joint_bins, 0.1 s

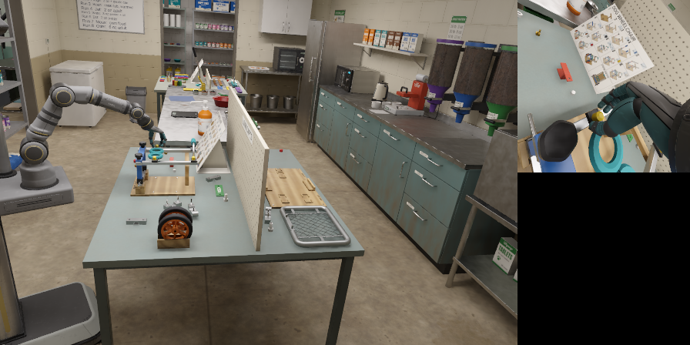R joints 6 23 4 90 6 31 -13, 595 3 195, 0 -1 -100, 99 10 0, 28, tips 13 19 104, 18 59 105, 3 60 105. Torso joints 582. Base. Camera -28 -1747 831, 54 75 -38, 82 -56 8

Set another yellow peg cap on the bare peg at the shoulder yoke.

128 128 128 128 128 128 128 59 128 129 128 128 127 128 128 127 128 128 128 128 128
